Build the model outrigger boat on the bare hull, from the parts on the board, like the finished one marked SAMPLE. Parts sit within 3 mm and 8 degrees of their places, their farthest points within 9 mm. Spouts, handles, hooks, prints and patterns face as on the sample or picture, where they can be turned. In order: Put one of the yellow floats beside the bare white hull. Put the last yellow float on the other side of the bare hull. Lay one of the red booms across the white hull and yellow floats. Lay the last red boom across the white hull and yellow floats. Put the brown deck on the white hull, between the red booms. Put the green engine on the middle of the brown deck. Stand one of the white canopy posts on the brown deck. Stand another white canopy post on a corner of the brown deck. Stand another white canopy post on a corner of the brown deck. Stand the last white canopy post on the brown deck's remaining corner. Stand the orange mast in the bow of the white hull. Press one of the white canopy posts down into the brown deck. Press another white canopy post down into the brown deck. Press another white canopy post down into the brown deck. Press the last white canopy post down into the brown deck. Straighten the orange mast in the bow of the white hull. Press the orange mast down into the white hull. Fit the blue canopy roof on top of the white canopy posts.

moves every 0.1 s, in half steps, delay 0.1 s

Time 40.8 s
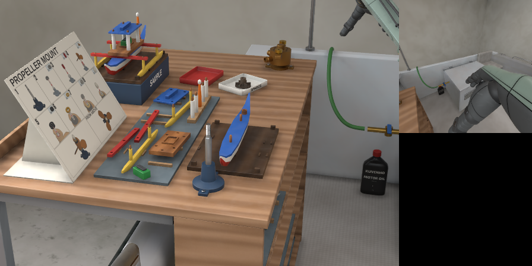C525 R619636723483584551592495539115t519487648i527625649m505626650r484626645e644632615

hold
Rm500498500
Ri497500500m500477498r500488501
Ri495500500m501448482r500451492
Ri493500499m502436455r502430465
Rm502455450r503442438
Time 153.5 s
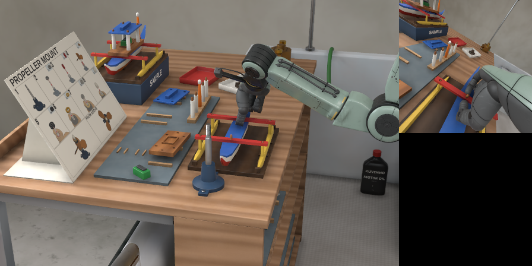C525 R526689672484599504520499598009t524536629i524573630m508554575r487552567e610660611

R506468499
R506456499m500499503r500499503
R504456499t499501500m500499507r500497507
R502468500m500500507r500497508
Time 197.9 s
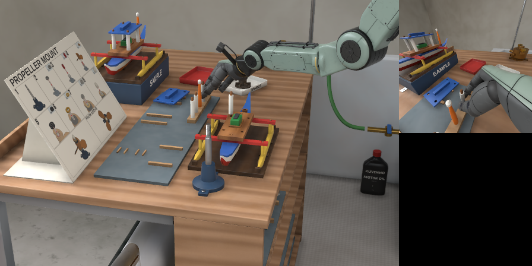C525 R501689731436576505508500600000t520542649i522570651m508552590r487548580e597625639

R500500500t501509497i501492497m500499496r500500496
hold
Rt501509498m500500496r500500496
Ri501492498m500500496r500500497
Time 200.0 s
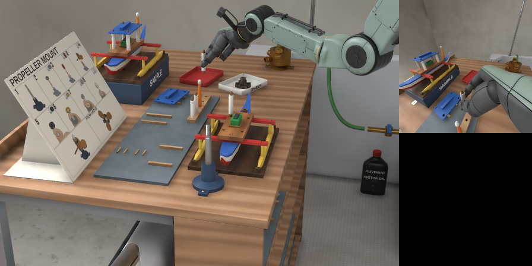C525 R501661730436576506509500600000t519543648i522569650m508554576r487551567e600627635

R512466410498516500500
R514484398498518500500
R515494394498518500500
R514500392498518500500
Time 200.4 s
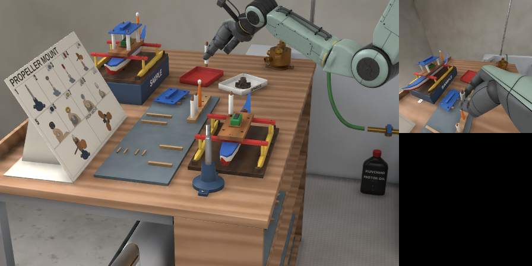C525 R503653715436576511517501598000t519544648i522569650m508554576r487551567e604632624

R514502392498518500500
R515502394498518500500
R514500392498518500500
R514500392498518500500
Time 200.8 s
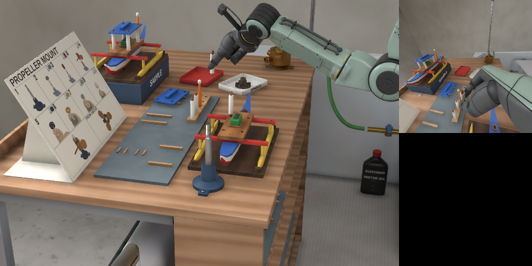C525 R507652689438576520533502594000t519544648i522569650m508554576r487551567e611635613

R514500392496516501500
R514502392496516501500
R515504394498518498500
R513516396498518498500
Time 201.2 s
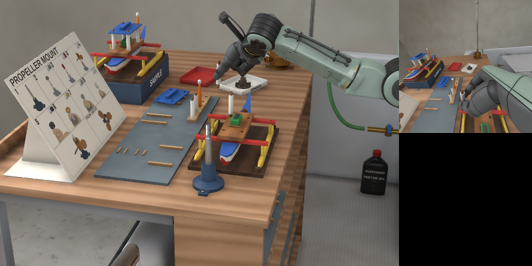C525 R511651665441576527546503589000t519544648i522569650m508554576r487551567e615636607

R511532404498516500500
R507558438498510500500
R503578471498504498500
R501570492
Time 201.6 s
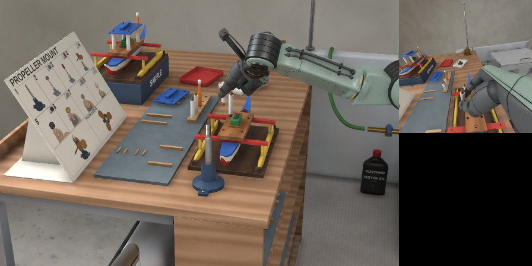C525 R514658646444576534556504583000t519543648i522569650m508554576r487551567e615636603

R500546498
R500526498
R502512498
R500504500
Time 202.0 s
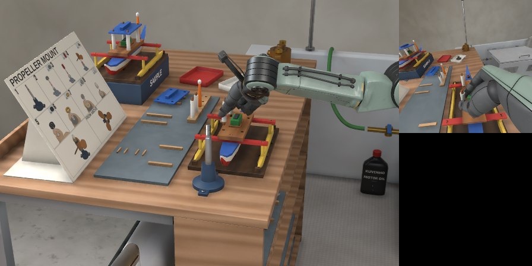C525 R514670645445576534556504583000t519543648i522569650m508554576r487551567e616636603

hold
Rt503512497i501489497
hold
hold
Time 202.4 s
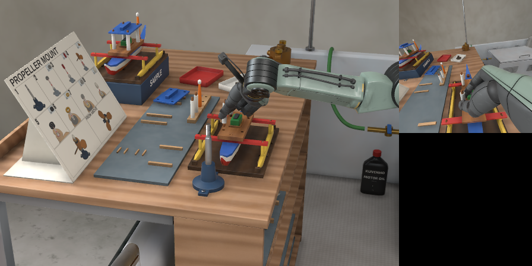C525 R514670645445576533556504583000t519544648i522569650m508554576r487551567e616636603

hold
hold
R500502498504500499500
R499504496508500497500
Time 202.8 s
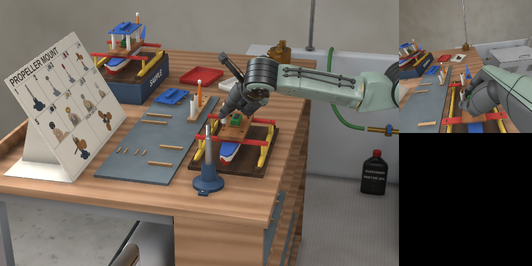C525 R514670645445576534556504583000t520544648i521570650m508554576r487551567e616636603

R497506496507500495500
R498506498507502495500
R500506500
R500506500
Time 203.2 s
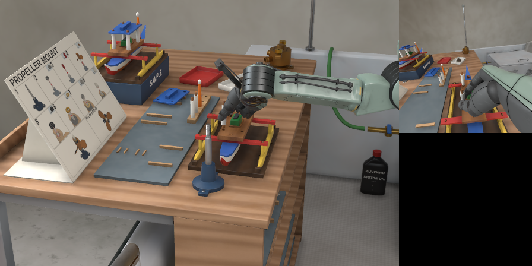C525 R514671645448576538557497582000t520544648i521570650m508554576r487551567e615636602

R500504500
R500504500
R500506500
R500506500
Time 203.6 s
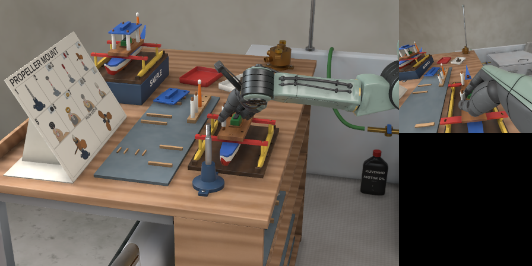C525 R514672645448576538557497582000t520544648i521570650m508554576r487551567e614636602

hold
R500502500
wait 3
Rt501505498i501494498
Rt500499500i500499500
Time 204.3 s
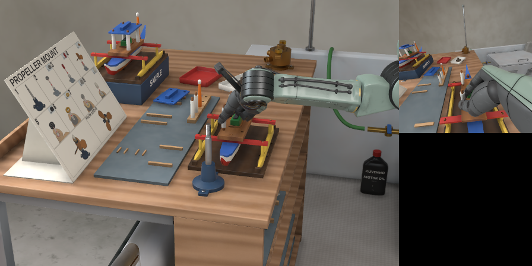C525 R514673645448576538557497582000t520544648i521570650m508554576r487551567e614636602

Ri500501500
hold
Rt500499500i500501500
Ri500501500
Rt500495500i499505500m500500501r500500501
Rt500492500i499508499m500501504r500498506
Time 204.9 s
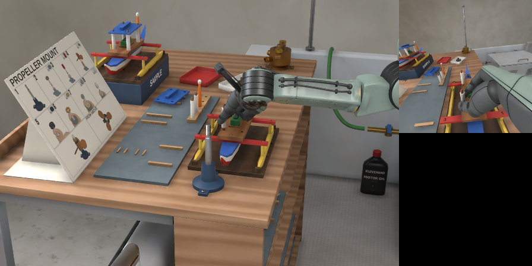C525 R514673645448576538557497582003t520541649i521572651m508554576r487551567e614636602

Rt500489500i499510500m500498508
Rt500491500i499508500m500498509r500499506
Rm500499507r500499506
Rm500500503r500499506
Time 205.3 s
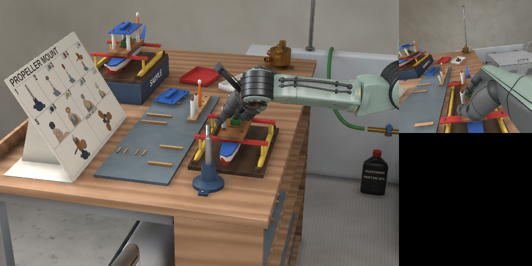C525 R514673645448576538557497582017t519531649i520582650m508553584r487549573e614636602

Rm500500503
hold
R504488497m500500502
R507470495
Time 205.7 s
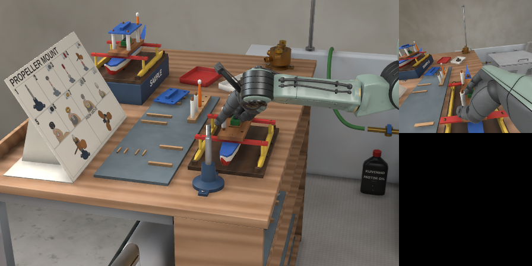C525 R514673645448576538557497582020t519529649i520584650m508552588r487548579e614636602

R509446494m500500501
R511424496
R504430520500502498500
R486456557498506498500
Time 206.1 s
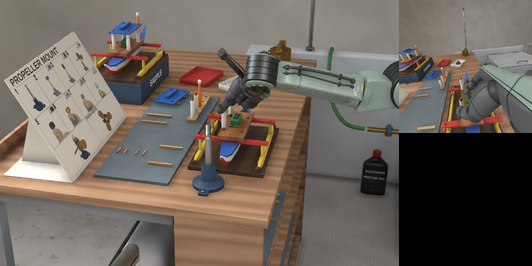C525 R515664644448576538557498582020t519529649i520584650m508552589r487548579e615636602

R471486585495510497500
R464510592495510497500
R462520592498510498500
R464524592498510498500
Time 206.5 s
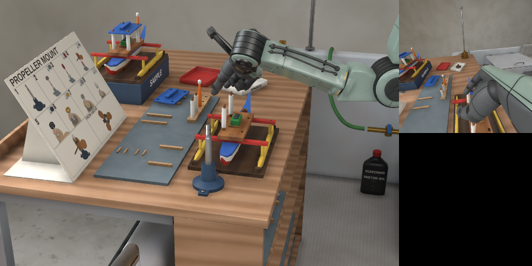C525 R511657660452579538561499579020t519529649i520584650m508552589r487548579e606634605

R464524592497508496500
R464526592495508497500
R466536590496510499500
R467550583498508498500
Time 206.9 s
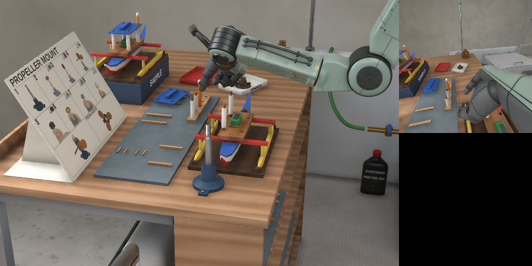C525 R504662677456580539566499575020t519529649i520584650m508552589r487548579e593630613

R473562562498506498500
R482574534
R490568514
R497550505
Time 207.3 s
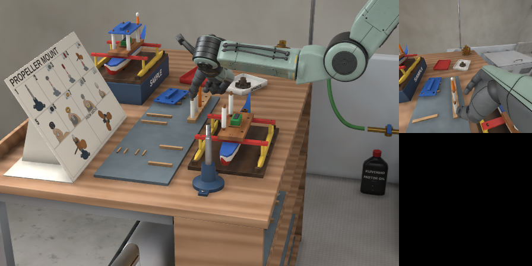C525 R497676694459582540570500571020t519529649i520584650m508552589r487548579e583624620

R498532500
R500518500
R500508500
hold
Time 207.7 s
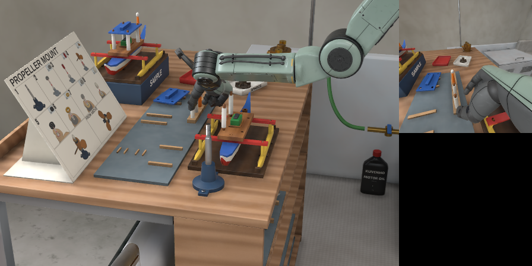C525 R496684695459582540570500571020t519529649i520584650m508552589r487548579e581623620

hold
hold
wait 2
R495510505t500503500i500496500
R490520510t500502500i500497500
